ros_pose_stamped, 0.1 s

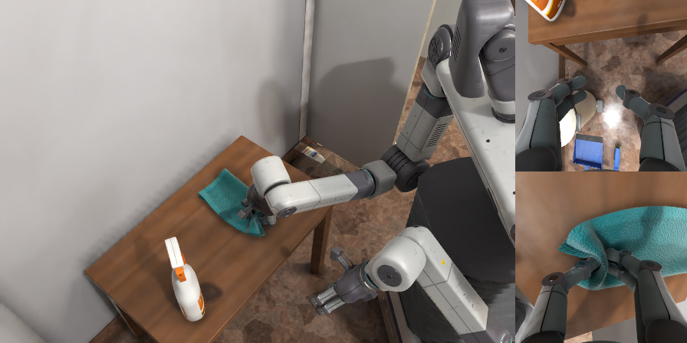R 624 -180 469, 14 -16 -98, 64 -74 22, 7, tips 0 -12 144, 12 13 145, -12 12 145. L 494 104 570, 46 -18 -87, -72 -65 -25, 42, tips 0 30 145, 12 -29 147, -12 -29 147. Camera 646 531 1567, -2 -62 -78, -100 8 -3
right_pose: {position: {x: 0.6243, y: -0.1797, z: 0.4692}, orientation: {x: 0.931, y: 0.348, z: 0.037, w: 0.103}}
right_gripper: {position: 0.0071}
right_thumb: {thumb_x: 0.0000, thumb_y: -0.0116, thumb_z: 0.1436}
right_index: {index_x: 0.0115, index_y: 0.0129, index_z: 0.1451}
right_middle: {middle_x: -0.0115, middle_y: 0.0124, middle_z: 0.1449}
left_pose: {position: {x: 0.4937, y: 0.1044, z: 0.5696}, orientation: {x: -0.872, y: 0.417, z: -0.257, w: 0.020}}
left_gripper: {position: 0.0420}
left_thumb: {thumb_x: 0.0000, thumb_y: 0.0299, thumb_z: 0.1452}
left_index: {index_x: 0.0115, index_y: -0.0292, index_z: 0.1468}
left_middle: {middle_x: -0.0115, middle_y: -0.0292, middle_z: 0.1465}

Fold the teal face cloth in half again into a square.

right_pose: {position: {x: 0.6277, y: -0.1830, z: 0.4819}, orientation: {x: 0.931, y: 0.348, z: 0.038, w: 0.100}}
right_gripper: {position: 0.0000}
right_thumb: {thumb_x: 0.0000, thumb_y: -0.0079, thumb_z: 0.1423}
right_index: {index_x: 0.0115, index_y: 0.0094, index_z: 0.1441}
right_middle: {middle_x: -0.0115, middle_y: 0.0090, middle_z: 0.1440}
left_pose: {position: {x: 0.4937, y: 0.1045, z: 0.5695}, orientation: {x: -0.872, y: 0.417, z: -0.257, w: 0.020}}
left_gripper: {position: 0.0417}
left_thumb: {thumb_x: 0.0000, thumb_y: 0.0297, thumb_z: 0.1451}
left_index: {index_x: 0.0115, index_y: -0.0293, index_z: 0.1468}
